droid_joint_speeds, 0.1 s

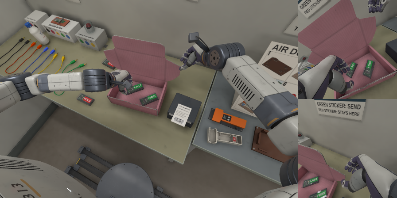R joints 81 42 -94 82 92 -36 40, 657 -118 240, -15 51 -85, 98 16 -8, 32, tips 15 23 125, 21 70 125, 4 71 126, -12 71 122, -28 73 110. L joints 43 33 -66 117 19 -90 80, 497 80 154, 0 -11 -99, -99 -17 2, 32, tips 15 -23 124, 21 -70 126, 4 -71 125, -12 -71 122, -28 -73 109. Torso joints 866. Base. Camera 229 -204 734, 39 26 -88, 43 -90 -7

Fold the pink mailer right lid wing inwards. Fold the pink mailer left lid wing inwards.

[0.01, 0.00, 0.00, 0.01, -0.01, 0.00, 0.02, 0.66, 0.000, 0.000, 0.000, 0.000, 0.000, 0.000, 0.000, 0.000, 0.000, 0.000, 0.000, 0.000, 0.000, 0.000, 0.000, 0.02, 0.59, 0.46, 0.09, 0.65, 0.48, -0.33, 0.66, 0.000, 0.000, 0.000, 0.000, 0.000, 0.000, 0.000, 0.000, 0.000, 0.000, 0.000, 0.000, 0.000, 0.000, 0.000, 0.000, 0.000, 0.000, 0.00]
